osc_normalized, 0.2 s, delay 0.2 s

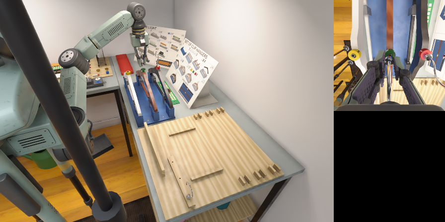R 590 412 255, 0 0 -100, 100 -4 0, 15. Base. Camera 376 -520 681, 27 73 -63, 93 -37 -3

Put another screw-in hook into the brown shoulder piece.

[-0.001, -0.004, -0.032, 0.014, 0.004, -0.001, 1.00, 0.000, 0.000, 0.000]
